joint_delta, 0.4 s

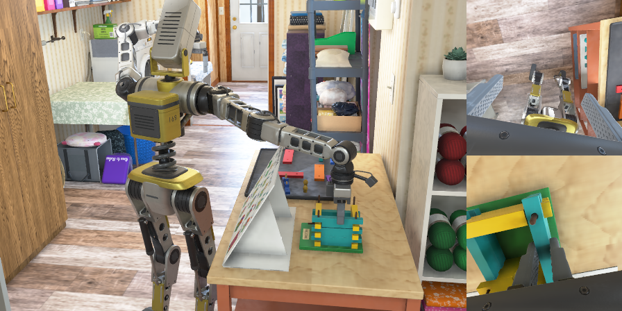R joints 96 126 -102 34 -86 83 -24, -140 -759 102, 0 0 -100, -93 -37 0, 17. L joints 141 33 -110 96 -47 97 -122, 381 133 403, 0 0 -100, 0 -100 0, 110. Torso joints 470. Base. Camera -1462 -1214 797, 80 50 -34, 52 -85 -3

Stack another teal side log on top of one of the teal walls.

R503501497502499496501483 B500500500
